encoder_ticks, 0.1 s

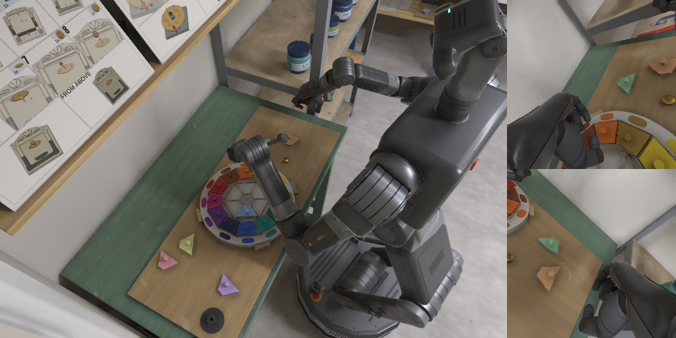R joints 29 32 -36 118 30 -84 27, 441 -131 106, 0 0 -100, 94 34 0, 15, tips 18 26 106, 17 68 108, 6 44 74, -10 40 66, -21 39 59. L joints 15 11 -5 118 21 -95 -6, 442 189 106, 0 0 -100, -94 35 0, 14, tips 17 -27 106, 17 -68 108, 6 -44 74, -10 -40 66, -21 -39 59. Torso joints 387. Base. Camera -84 637 1051, 43 -39 -82, -73 -68 -6
2378,2411,1634,3391,2386,1090,2359,15,18,26,106,17,68,108,6,44,74,-10,40,66,-21,39,59,2224,2178,1993,3396,2285,965,1984,14,17,-27,106,17,-68,108,6,-44,74,-10,-40,66,-21,-39,59,387,0,0,2048

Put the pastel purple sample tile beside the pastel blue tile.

2384,2378,1587,3336,2395,1158,2284,15,18,26,106,17,68,108,6,44,74,-10,40,66,-21,39,59,2193,2232,2043,3402,2404,975,1892,15,17,-27,107,17,-68,107,6,-44,74,-10,-41,66,-21,-39,59,387,0,0,2048
